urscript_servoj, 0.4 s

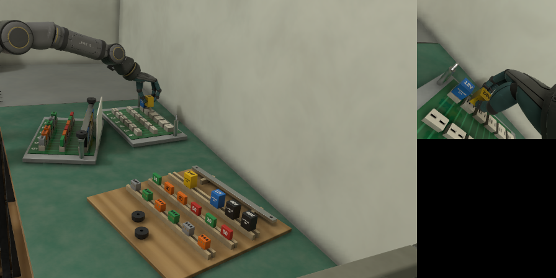R joints -22 65 -12 45 -7 24 23, 730 185 74, 20 0 -98, 98 6 20, 18, tips 13 22 104, 20 52 106, 5 53 105. Torso joints 502. Base. Camera 186 -1225 590, 45 80 -39, 89 -45 11
servoj([-0.3868, 1.1323, -0.2127, 0.7772, -0.1193, 0.4264, 0.3992])
rq_move(199)
set_thumb([0.013, 0.022, 0.104])
set_index([0.020, 0.052, 0.106])
set_middle([0.005, 0.053, 0.105])
set_torso([0.502])
set_base([0.000, 0.000, 0.0000])

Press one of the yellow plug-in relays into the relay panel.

servoj([-0.3905, 1.1499, -0.2193, 0.7823, -0.1208, 0.4049, 0.4110])
rq_move(245)
set_thumb([0.014, 0.034, 0.101])
set_index([0.019, 0.046, 0.104])
set_middle([0.005, 0.049, 0.103])
